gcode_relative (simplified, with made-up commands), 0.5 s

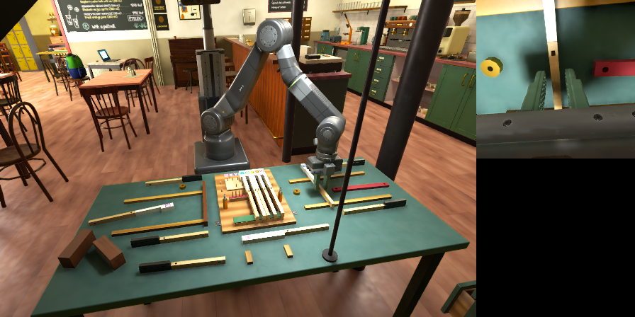R 443 337 779, 0 0 -100, -1 100 0, 24. Base. Camera 1131 -67 1323, -86 13 -49, 16 99 -3

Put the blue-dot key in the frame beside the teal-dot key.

G91 G1 X-0.3 Y0.4 Z9.8 A0.0 B0.0 C0.0 S0.2
